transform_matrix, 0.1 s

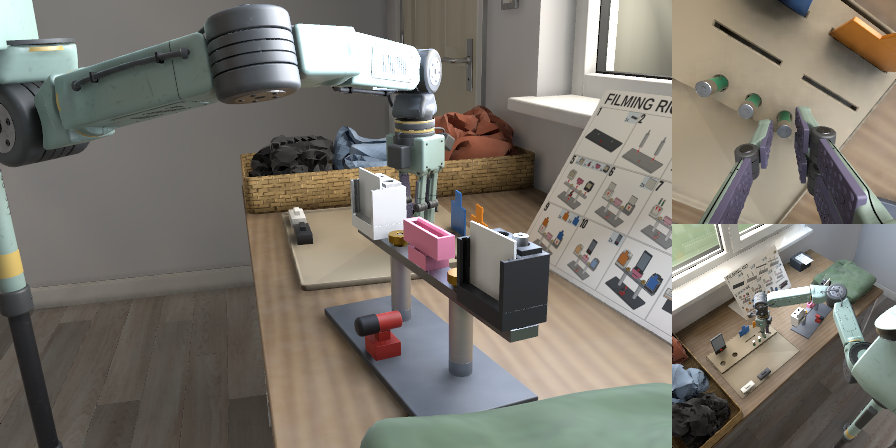R 777 38 66, 0 0 -100, 46 -89 0, 21. Base. Camera 464 -927 376, 17 94 -29, 98 -19 -5
matrix: 0.886 0.463 -0.002 0.777 0.463 -0.886 0.004 0.038 0.000 -0.004 -1.000 0.066; gripper: 0.021
base: 0.000 0.000 0.000

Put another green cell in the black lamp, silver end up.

matrix: 0.886 0.463 -0.001 0.777 0.463 -0.886 0.004 0.038 0.001 -0.004 -1.000 0.067; gripper: 0.000
